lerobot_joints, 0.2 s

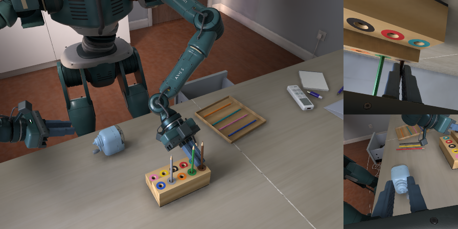R joints 52 61 -68 89 -40 70 -94, 427 -191 173, -15 90 -42, 99 16 -1, 22. L joints 80 17 -121 80 18 -70 119, 627 136 86, 82 26 -50, -29 96 1, 6. Torso joints 402. Base. Camera 1124 -171 762, -70 31 -65, 40 92 0
{"right_j1.pos": 52.2, "right_j2.pos": 60.7, "right_j3.pos": -68.2, "right_j4.pos": 88.6, "right_j5.pos": -39.9, "right_j6.pos": 69.6, "right_j7.pos": -93.5, "right_grip.pos": 20, "left_j1.pos": 80.0, "left_j2.pos": 16.7, "left_j3.pos": -121.2, "left_j4.pos": 80.5, "left_j5.pos": 18.4, "left_j6.pos": -69.7, "left_j7.pos": 118.5, "left_grip.pos": 5, "t1.pos": 401.7, "forward.pos": 0.0, "left.pos": 0.0, "turn_left.pos": 0.0}

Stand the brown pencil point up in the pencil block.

{"right_j1.pos": 52.1, "right_j2.pos": 60.6, "right_j3.pos": -68.2, "right_j4.pos": 88.6, "right_j5.pos": -39.9, "right_j6.pos": 69.6, "right_j7.pos": -93.5, "right_grip.pos": 20, "left_j1.pos": 80.1, "left_j2.pos": 17.0, "left_j3.pos": -121.3, "left_j4.pos": 80.7, "left_j5.pos": 18.1, "left_j6.pos": -69.3, "left_j7.pos": 118.5, "left_grip.pos": 19, "t1.pos": 401.7, "forward.pos": 0.1, "left.pos": 0.0, "turn_left.pos": 0.0}
